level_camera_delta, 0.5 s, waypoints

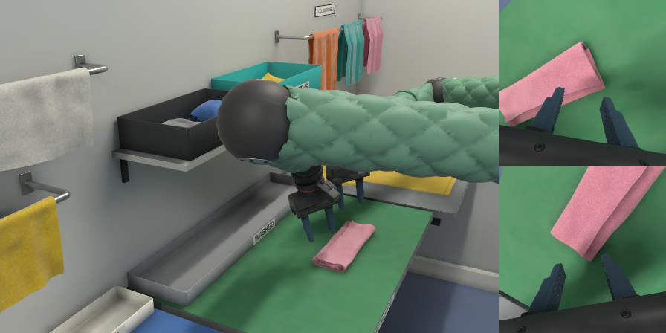R 278 596 1330, 15 99 1, -95 15 -28, 48. L 170 596 1148, 23 97 7, -93 24 -29, 48. Base. Camera 684, 0 34 94, 100 1 0

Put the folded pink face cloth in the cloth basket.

R518511490485441524500 L518510492498442503500 B500500500
